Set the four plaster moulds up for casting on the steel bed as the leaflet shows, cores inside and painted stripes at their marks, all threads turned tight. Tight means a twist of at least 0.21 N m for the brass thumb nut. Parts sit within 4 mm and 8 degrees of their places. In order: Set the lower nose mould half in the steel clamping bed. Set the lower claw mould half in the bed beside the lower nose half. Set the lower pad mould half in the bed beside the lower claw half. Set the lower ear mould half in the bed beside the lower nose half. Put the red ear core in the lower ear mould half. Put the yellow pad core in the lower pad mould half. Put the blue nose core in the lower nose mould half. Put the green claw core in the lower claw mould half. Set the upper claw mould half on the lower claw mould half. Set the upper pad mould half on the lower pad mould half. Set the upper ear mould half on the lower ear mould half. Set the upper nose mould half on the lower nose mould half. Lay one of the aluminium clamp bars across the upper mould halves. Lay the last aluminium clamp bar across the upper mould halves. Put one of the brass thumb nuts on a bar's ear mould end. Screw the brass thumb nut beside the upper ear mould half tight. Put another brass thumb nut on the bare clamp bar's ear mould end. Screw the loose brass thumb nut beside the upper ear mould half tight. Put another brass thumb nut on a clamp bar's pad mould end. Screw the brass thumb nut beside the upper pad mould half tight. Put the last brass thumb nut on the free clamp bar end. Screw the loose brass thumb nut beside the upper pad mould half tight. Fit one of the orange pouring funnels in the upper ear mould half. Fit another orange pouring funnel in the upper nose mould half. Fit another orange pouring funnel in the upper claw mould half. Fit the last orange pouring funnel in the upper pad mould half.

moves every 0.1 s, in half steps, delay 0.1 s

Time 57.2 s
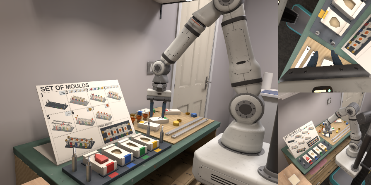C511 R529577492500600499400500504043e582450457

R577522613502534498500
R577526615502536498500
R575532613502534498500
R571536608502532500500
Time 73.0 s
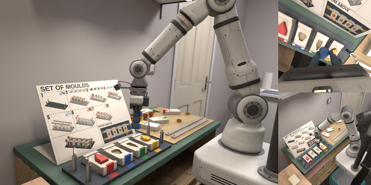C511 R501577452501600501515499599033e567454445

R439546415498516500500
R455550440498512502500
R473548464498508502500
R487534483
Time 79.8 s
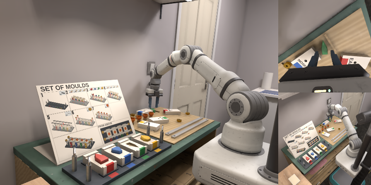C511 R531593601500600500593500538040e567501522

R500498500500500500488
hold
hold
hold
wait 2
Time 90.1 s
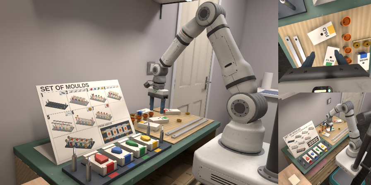C511 R532583535499600499436500577067e573460482

R518548548502528498500
R508536525502514500500
R503522510
hold
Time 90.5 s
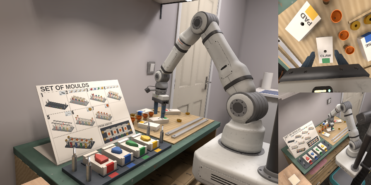C511 R536592546500600499456501590067e571467493

R500502500
hold
hold
hold
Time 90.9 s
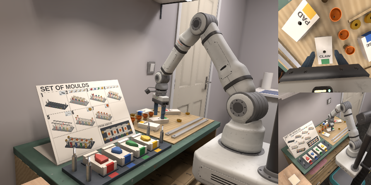C511 R536593546500600500456500590067e571468493

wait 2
R500516498
R500532498500502500500
R500540500
R500534500
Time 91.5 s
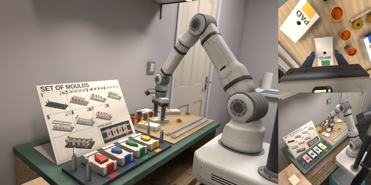C511 R536597546500600500456500590067e570469495

R502520498
hold
R500500500
hold
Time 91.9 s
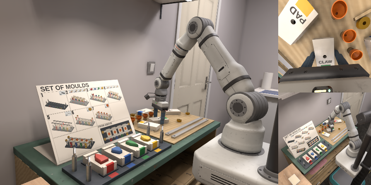C511 R536601546500600500457500590067e568471497

R500500500500500500485
hold
hold
hold
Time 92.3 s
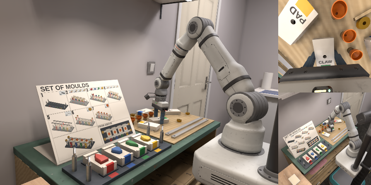C511 R536601546500600500457500590058e568471497

R500496500
R498476496
R495450488500504500500
R485426461500514500500
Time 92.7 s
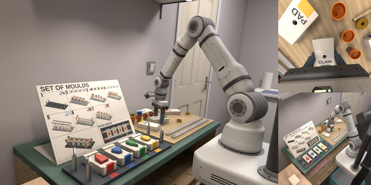C511 R536598546500600500457500590058e569471496

R476416430500522500500
R466422405500530500500
R461434390498536500500
R458448382498540500500
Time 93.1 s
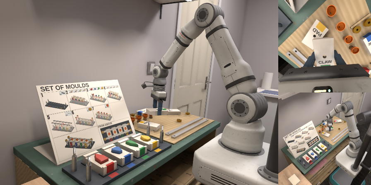C511 R530583530500600501474499596058e573460482

R456458378498540500500
R454468376500540500500
R455474374498542500500
R455482372498542500500
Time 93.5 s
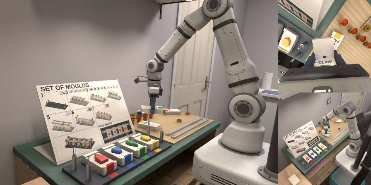C511 R521575505500600501502499600058e575454466

R453488372498542502500
R453496372498542502500
R453502372498544500500
R455512372498542500500
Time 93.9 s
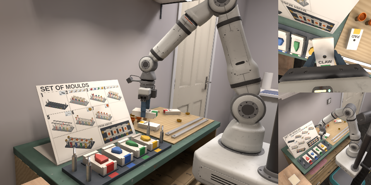C511 R511573479500600500532500595058e575452454

R455524374500540500500
R460540386498538500500
R466554405498532500500
R475558438498522502500
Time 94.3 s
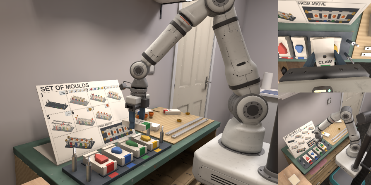C511 R503579454501600500558499582058e568453447

R487554465500512502500
R495536486
R498518496
R500506500
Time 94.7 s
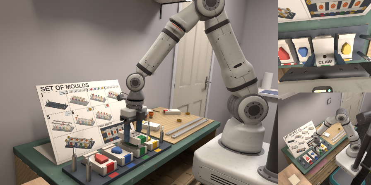C511 R500588448500600500564500577058e558458444

hold
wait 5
R498500500
R498504500
R500508500
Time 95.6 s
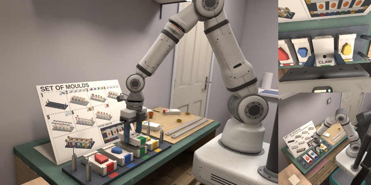C511 R500589448500600500564500577058e558458444

R500510500
R502512500
R500512500
R500512500
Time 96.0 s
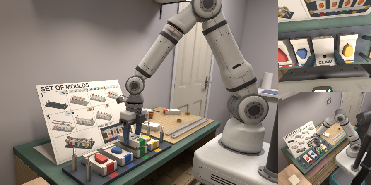C511 R500591448500600500564500577058e556459444

R500510500
R500506500
hold
hold
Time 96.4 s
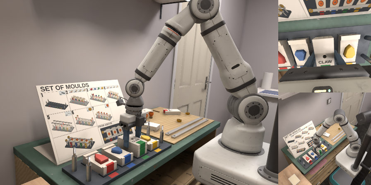C511 R500594448500600500564500577058e554460444

R502502500500500500510
R502502500500500500509
hold
R500500500
R500488500
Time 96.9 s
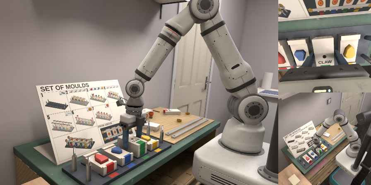C511 R500594448500600500564500577067e554460444

R500466500
R501440506
R505420516500498500500
R512420545500496500500
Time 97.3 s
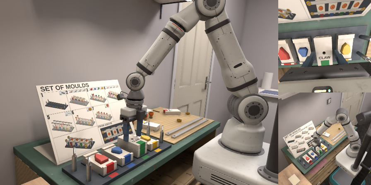C511 R500585449500600500564500577067e559457444

R523434586500492500500
R532460619500490500500
R537488634500488500500
R539508636500488500500
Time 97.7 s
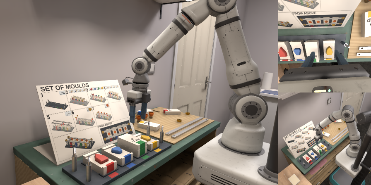C511 R505573467500600500559500581067e571452449

R537522634500488498500
R537532634502488498500
R537542632502490500500
R535548625502490500500
